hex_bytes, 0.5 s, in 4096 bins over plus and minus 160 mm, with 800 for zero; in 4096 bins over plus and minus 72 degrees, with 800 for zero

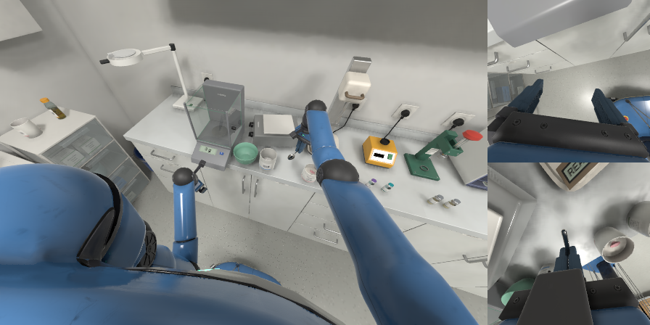R 279 597 559, -2 100 -3, 68 0 -73, 6. L -235 709 432, -5 90 44, 73 33 -60, 94. Camera 1579, 0 78 62, 100 0 0

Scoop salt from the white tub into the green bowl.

74870B6E28AB8C67E3FFF7FE8047FD800800800000
